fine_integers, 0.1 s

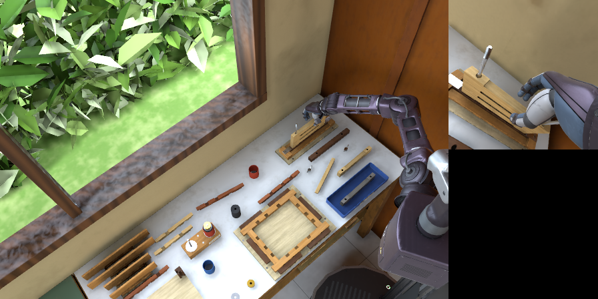R 460 -537 952, -3 7 -100, 86 -51 -6, 32, tips 13 17 104, 20 61 105, 5 62 105, -8 34 55, -18 32 50. Base. Camera 287 491 2397, 28 -46 -85, -92 -37 -10
45966,-53708,95249,-26712,-15119,-104,3192,1277,1685,10449,1984,6109,10540,531,6164,10484,-813,3357,5512,-1755,3231,5007,0,0,0

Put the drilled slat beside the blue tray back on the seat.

45935,-53647,99385,-26693,-15134,-110,3191,1294,1695,10450,1987,6103,10542,469,6120,10534,-815,3357,5516,-1815,3240,4943,1,6,-1
